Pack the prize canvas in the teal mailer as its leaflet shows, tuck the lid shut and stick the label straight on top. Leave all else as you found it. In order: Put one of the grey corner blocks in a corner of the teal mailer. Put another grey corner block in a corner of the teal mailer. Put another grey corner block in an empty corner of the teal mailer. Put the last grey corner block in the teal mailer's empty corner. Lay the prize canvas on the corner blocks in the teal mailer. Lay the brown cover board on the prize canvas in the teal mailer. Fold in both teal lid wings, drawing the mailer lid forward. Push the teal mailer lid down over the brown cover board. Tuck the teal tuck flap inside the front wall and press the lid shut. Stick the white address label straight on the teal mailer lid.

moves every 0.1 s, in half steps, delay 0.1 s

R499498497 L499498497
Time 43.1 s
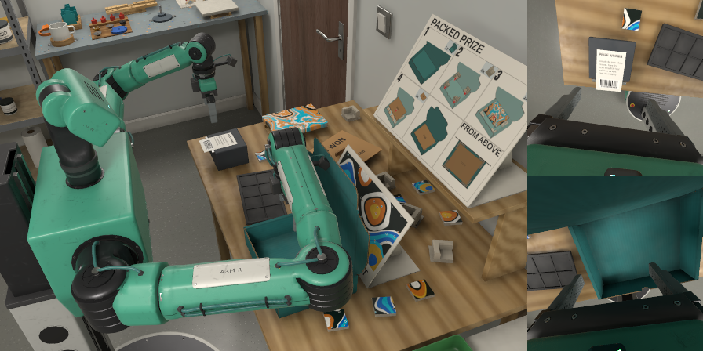C538 R501721492499600500526500403110e514674400 L444703599500600500526500403110e361685620

R492484493504504508500
R482464485510510520500
R473436475516520538500
R464410466521528552500
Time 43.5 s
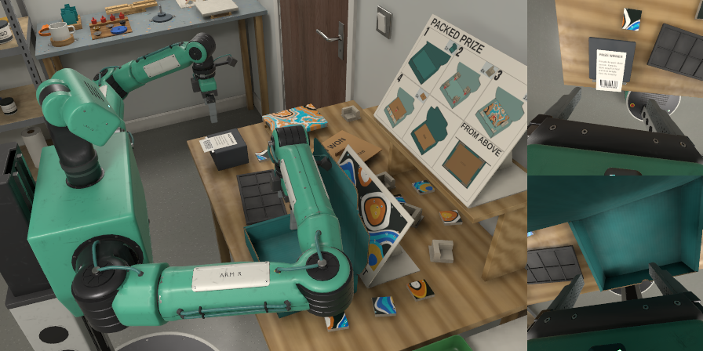C538 R498713489485599506517509402110e514675394 L444703599500600500526500403110e361685620

R459390462527534561500
R459378462531540567500
R465372462532544569500e482528408
R473366463531550573500e476524408
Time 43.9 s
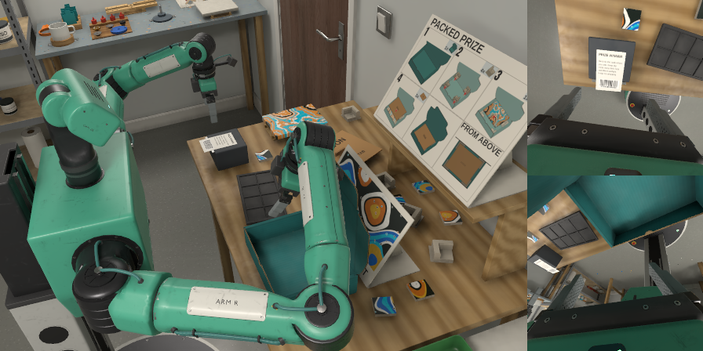C538 R491692483452582531486527405110e512679381 L444703599500600500526500403110e361685620

R488370468527552573500e472524413
R506384477518554573500
R528402482513556575500
R548424484508560577500
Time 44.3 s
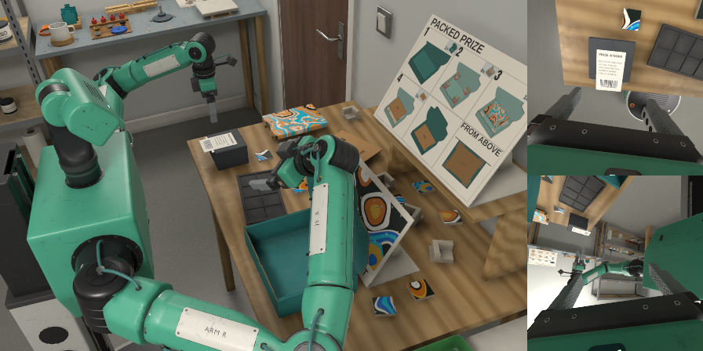C538 R492665477438540568433517428110e505685360 L444703599500600500526500403110e361685620

R568444476513566575500
R583458464524576570500e432530395
R594472453534584559500e416530387
R599480444542586547500e411524398
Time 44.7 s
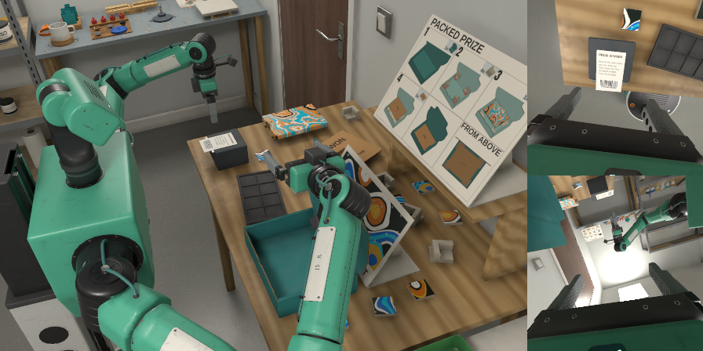C538 R509655471472503596405482473110e492690339 L444703599500600500526500403110e361685620

R602490437545588535500e416518414
R602500430544588525500e430506434
R596508422541588517500e444482450
R591524412527590518500e460462464
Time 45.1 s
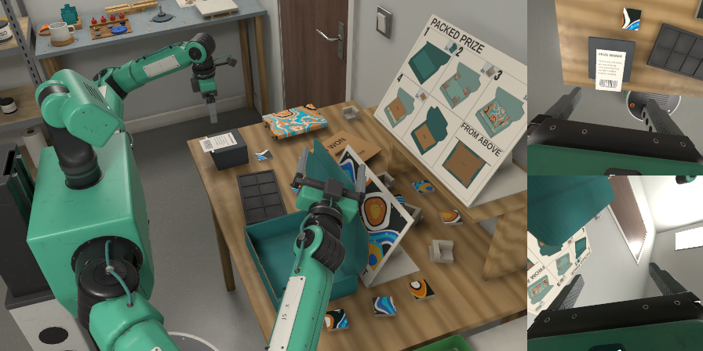C538 R528655459529476593408465519110e479692326 L444703599500600500526500403110e361685620

R585548401513590528500
R568576399499580549500
R549590405493564566500
R525596420491540578500
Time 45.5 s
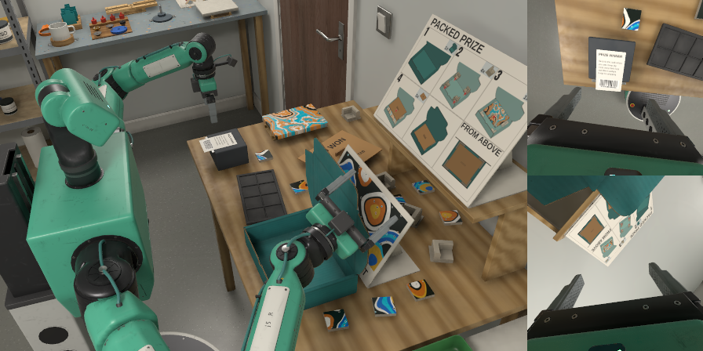C538 R545669437584492553453440565110e471683319 L444703599500600500526500403110e361685620

R507598432495524585500
R497598437503520592500
R491600437507524598500
R489596441510530601500 L498498499
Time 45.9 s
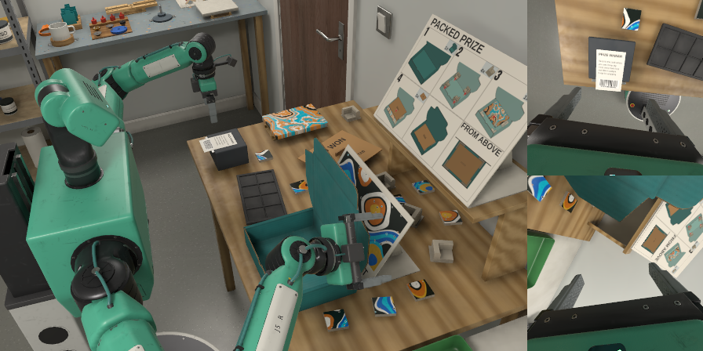C538 R546690422578549538511428568110e467678316 L444703599500600500526500403110e361685620

R488588445510536601500
R491578448508544601500e542484530
R492568452506550596500e550486537
R493552461503548586500e552490540
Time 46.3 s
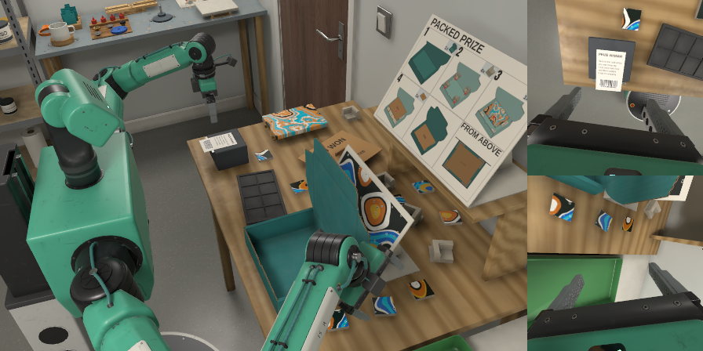C538 R545705412542587526568450554110e472677320 L444703599500600500526500403110e361685620

R494542470502542577500
R495526479502532560500
R497516486501524543500
R497508490500514523500
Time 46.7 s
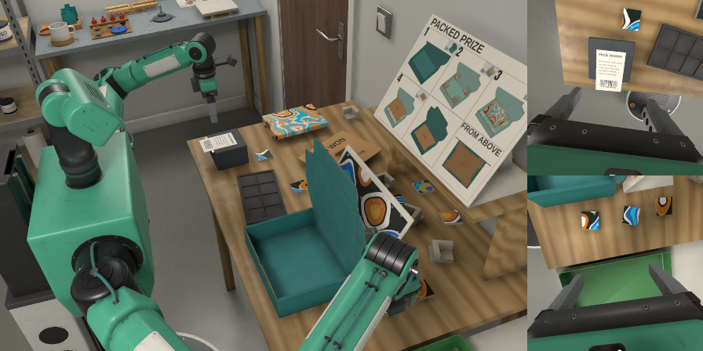C538 R544714406498598521596496528110e482676328 L444703599500600500526500403110e361685620

R497502497499506508500
R498498499
hold
hold
hold
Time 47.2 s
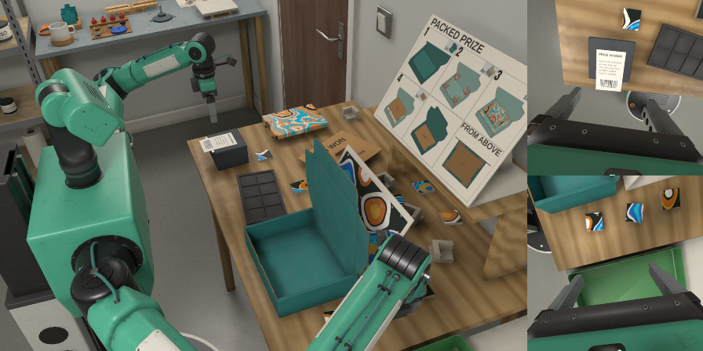C538 R544714406495598521597500525110e483676328 L444703599500600500526500403110e361685620

hold
hold
R497498497
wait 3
B502501501
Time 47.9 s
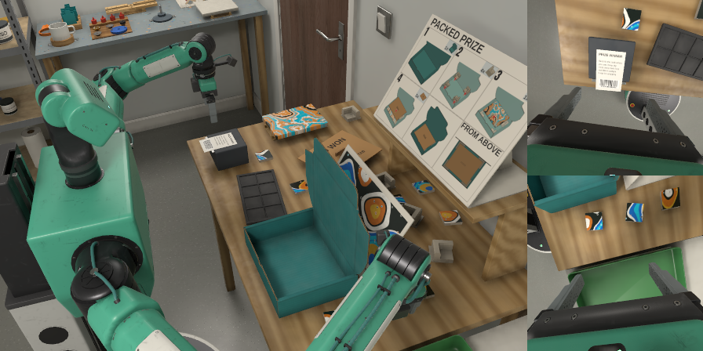C538 R544714406495598521597500525110e482676328 L444703599500600500526500403110e361685620

B511504505
B525509510
R504502506 B537515516
B545518519
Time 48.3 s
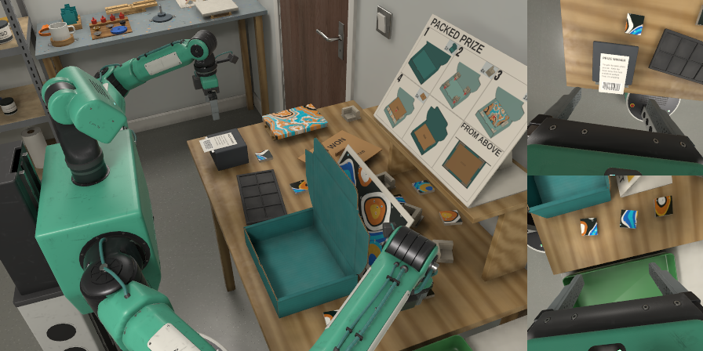C538 R553714415494598521596500528110e494676337 L448702605500600501529500404110e365685625

B546518519
B538515516
B526510512
B511504505
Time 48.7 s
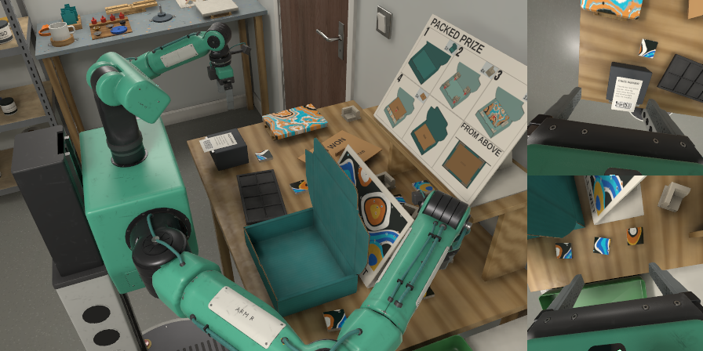C538 R569715434493598520595501532110e511676351 L455703619500600500533500406110e370685633

hold
hold
hold
hold
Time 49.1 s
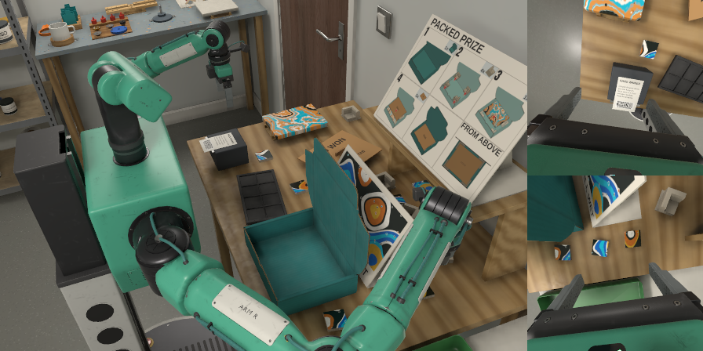C538 R569714435493598521595500533110e514676353 L454703619500600500533500406110e371686635

hold
hold
hold
hold
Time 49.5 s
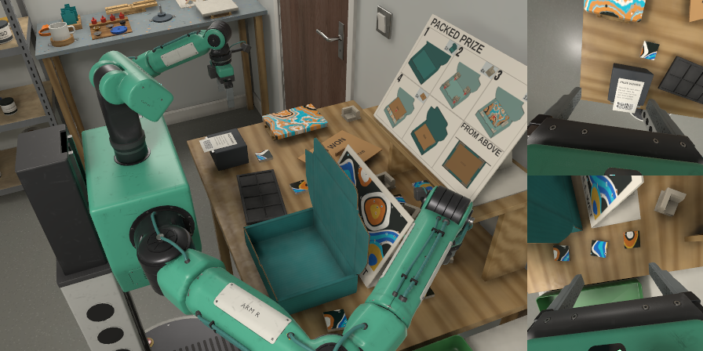C538 R569714435493598520595500533110e514676353 L455703620500600500533500406110e371685635

hold
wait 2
L500502500
L503508499499500497500
L507516498499498496500
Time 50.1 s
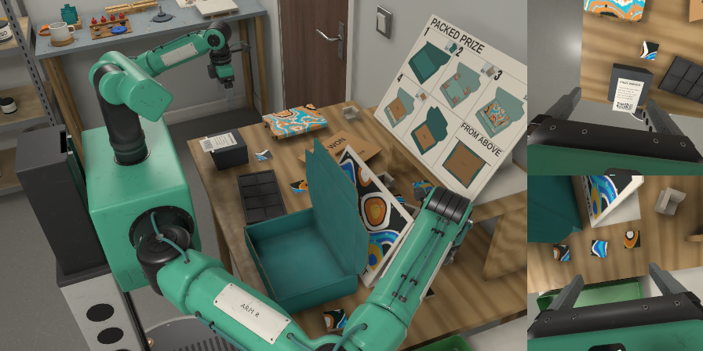C538 R569714435493598520595500533110e514676353 L455703620500600500533500406110e371685635

L511522500500498494500e504522499
L518526498498498493500e508530501
L525530494499500491500e515534501
L531536492499500491500e515536501
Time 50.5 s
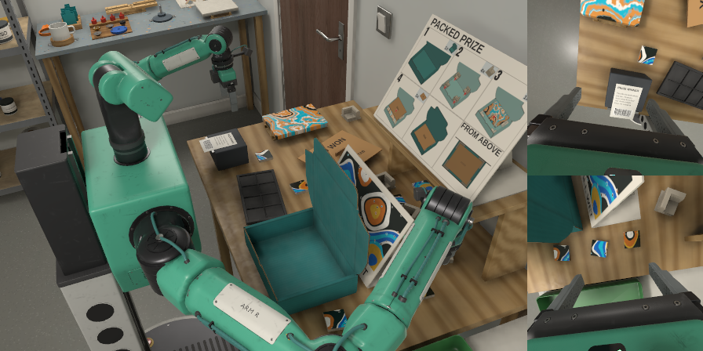C538 R569714435493598520595500533110e514676353 L459709620505600499534497406110e372692635

L537538486500500489500e521542501
L545538480498502487500e530544500
L553536472499506485500e539544499
L559534466501508485500
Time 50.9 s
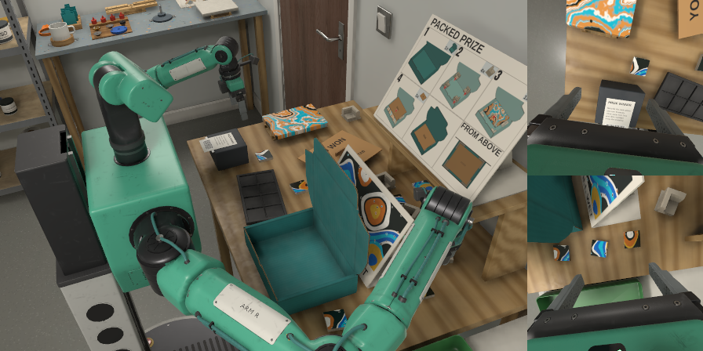C538 R569714435493598520595500533110e514676353 L468717617513599498533494406110e378701635

L566530460503510486500e552542502
L569524455504512484500e559538500
L569518450504512484500e562532499
L568512446504514484500e566522499
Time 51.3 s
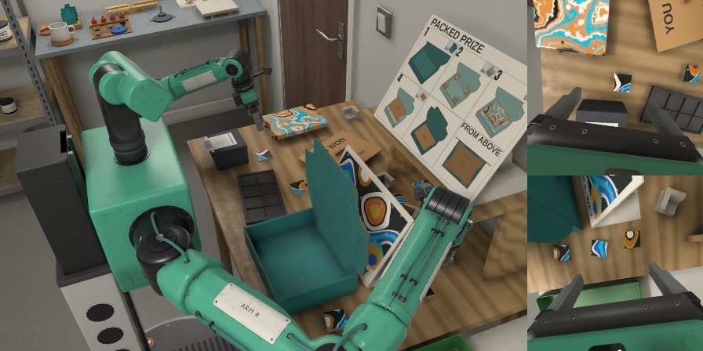C538 R569714435493598520595500533110e514676353 L482723609523597499525493403110e390709635

L565508443505514485500e566516499
L560502445507514486500e565508498
L555498448507514488500e563504497
L547496453507514488500e553502496
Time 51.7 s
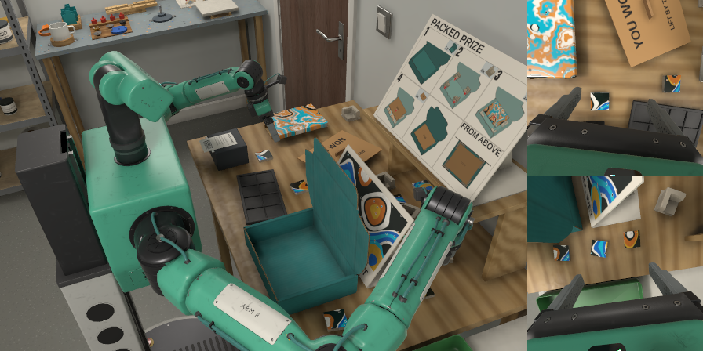C538 R569714435493598520595500533110e514676353 L496725597532595501514496401110e404711635

L541496457506512489500e546500497
L530494464505510491500e537496498
L522494474505508493500e528494499
L513494481502506494500
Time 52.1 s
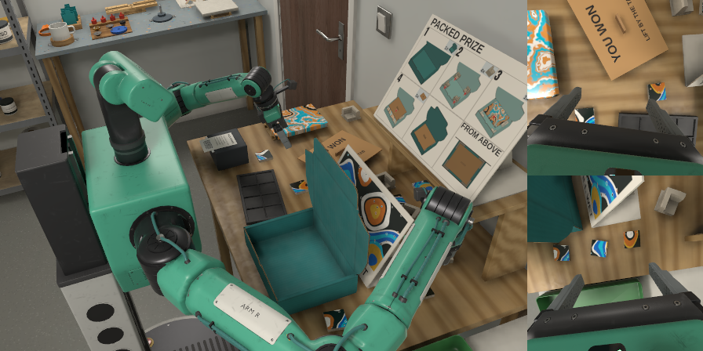C538 R569714435493598520595500533110e514676353 L504725589538592502506500400110e412710634

L505496491
hold
hold
hold
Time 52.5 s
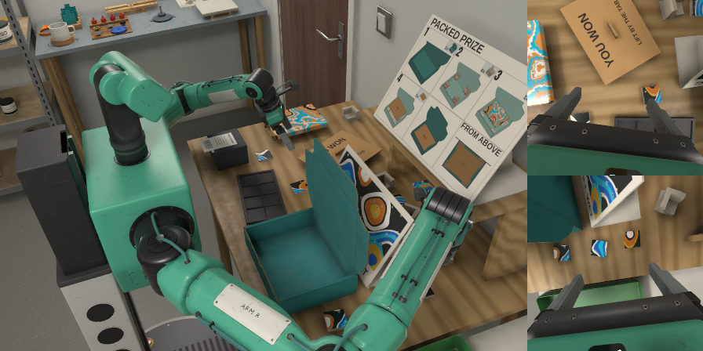C538 R569714435493598520595500533110e514676353 L506724587540592502504500400110e413710634

hold
hold
L496498499
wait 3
L515496488506490506460
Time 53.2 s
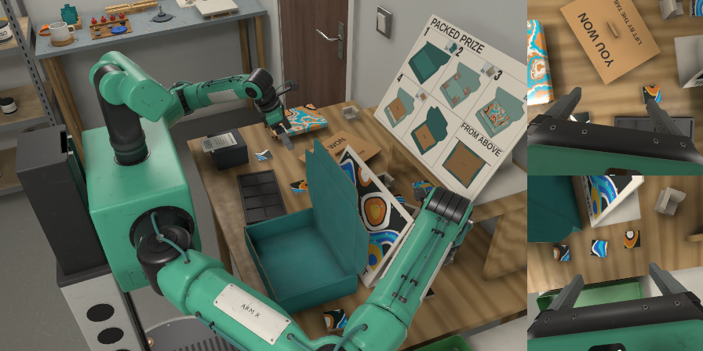C538 R569714435493598520595500533110e514676353 L506724587540592502504500400110e413710634

L534492476515480512460
L557488459523470519460e650482463
L567486450529464521468e664444453
L569482450532466516500e651426448
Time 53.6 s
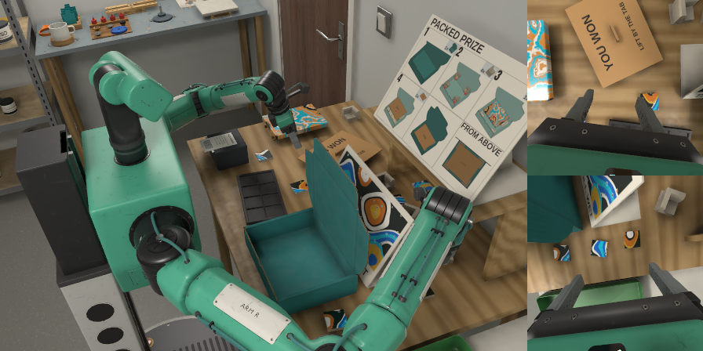C538 R569714435493598520595500533110e514676353 L514723581528594518520512403053e440706627

L559486460531476507500e616426450
L545496476528496493500e559432477
L538508488523514478500e515440501
L547526487506536466500e476474519
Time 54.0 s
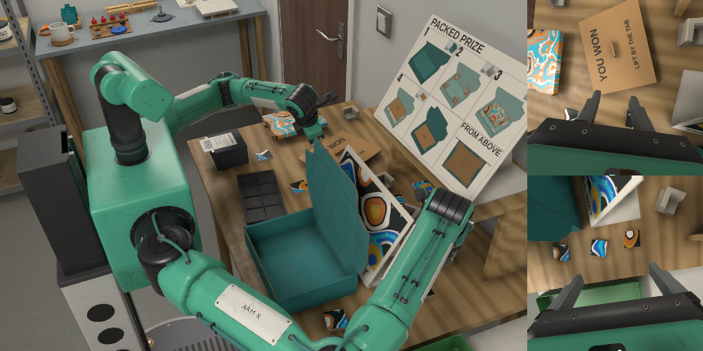C538 R569714435493598521595500533110e514676353 L526721574521589540531532411048e456694621

L563542478488552457500
L578558467469564457500
L583562460459568462500
L573552463460558471500
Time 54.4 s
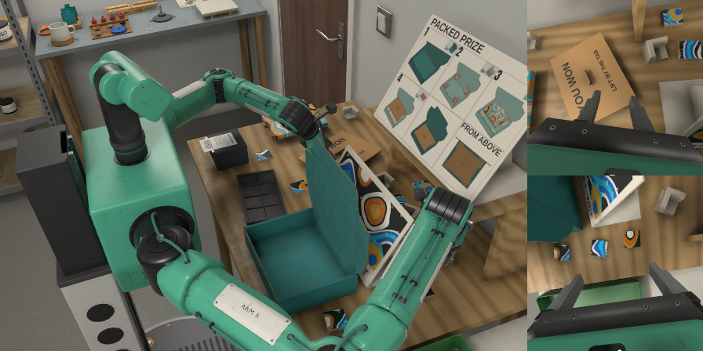C538 R569714435493598521595500533110e514676353 L540730569555580522508521403048e447696626

L560540469468544478500
L549526477481526487500
L540518485
L522508491
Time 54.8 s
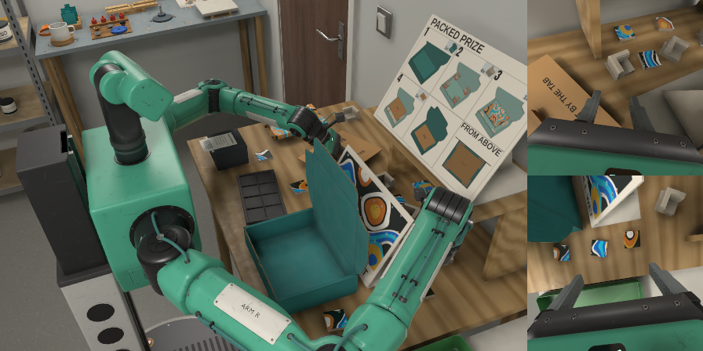C538 R569714435493598520595500533110e514676353 L555740563568571484477500403048e443705626

L507500498
hold
hold
hold
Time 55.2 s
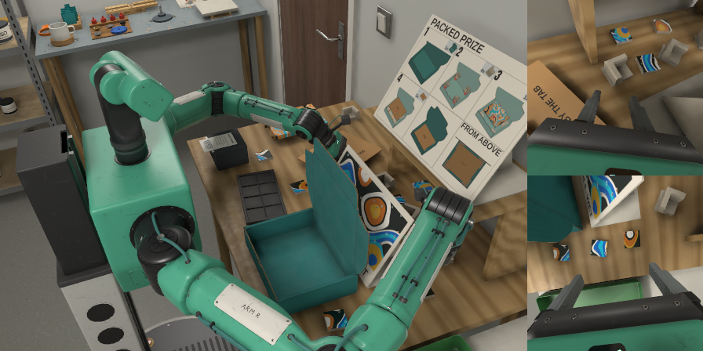C538 R569714435493598521595500533110e514676353 L557741562569571484477500403048e444706625

hold
L521510495500492500500
L546520489500486500500
L558524487498486499500
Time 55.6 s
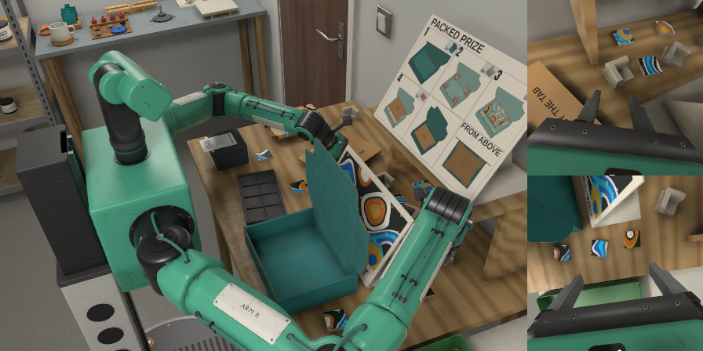C538 R569714435493598520595500533110e514676353 L560742561569571486480500402048e446707624

L555520488501488498500
L548514492501492498500
L541510493
L524504498
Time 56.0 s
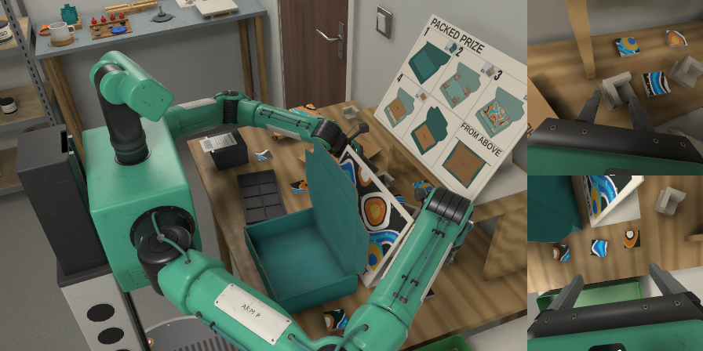C538 R569714435493598521595500533110e514676353 L573747559570571491488500401048e457711616

hold
L498498499
hold
L497498501500500500460
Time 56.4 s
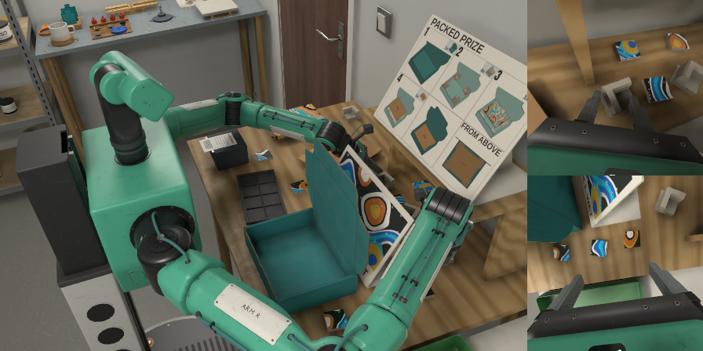C538 R569714435493598521595500533110e514676353 L574747559570570491488500401048e458711615

L497498501500500500460
L497498501500500500460
L497500501500500500480
hold
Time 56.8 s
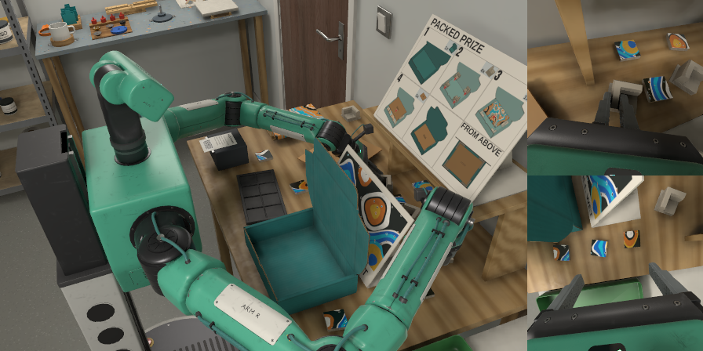C538 R569714435493598521595500533110e514676353 L574747559570571491488500401015e458711615

hold
L497496501
L493488502
L487476502
L474472508
L464474517e477484523
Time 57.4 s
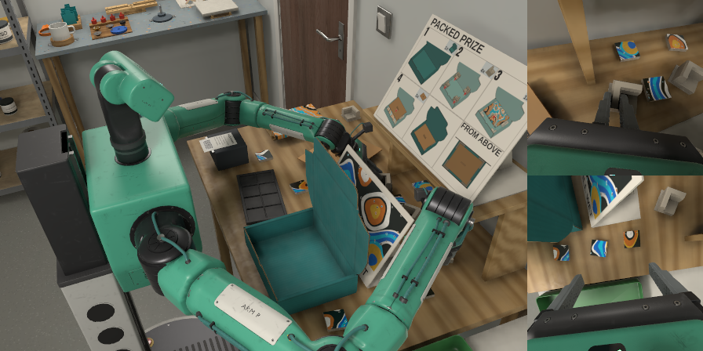C538 R569714435493598521595500533110e514676353 L572744559570571491488500401015e456710617

L476484532e477486522
L492492540499502502500e481490517
L488488538496504505500e481486517
L469474531493506508500e472478524
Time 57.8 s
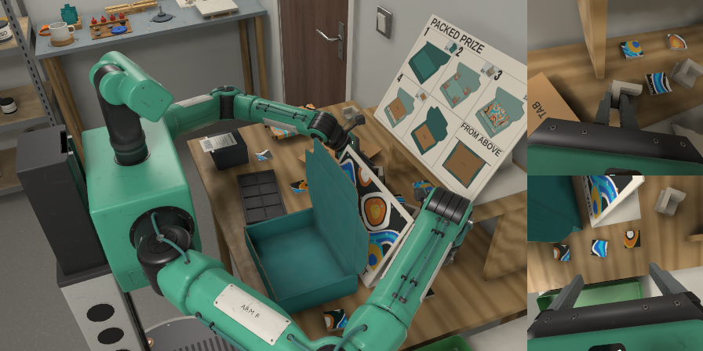C538 R569714435493598521595500533110e514676353 L568742565570571491487500401015e452708620

L441452523489510513500
L419436518486512516500
L402424511482514519500
L395422507482516521500
